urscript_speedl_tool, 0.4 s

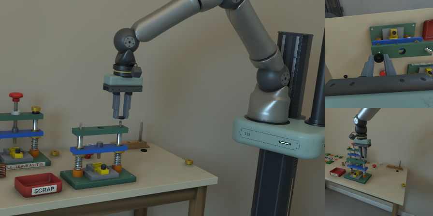R -99 305 1398, 0 100 0, -84 0 -55, 22. Base. Camera 1304, 2 19 98, 100 -9 0

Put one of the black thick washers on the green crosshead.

speedl(in_tool([-0.001, -0.001, 0.024, 0.00, 0.00, 0.00]), a=5)
rq_move(255)
set_base([0.000, 0.000, 0.000])
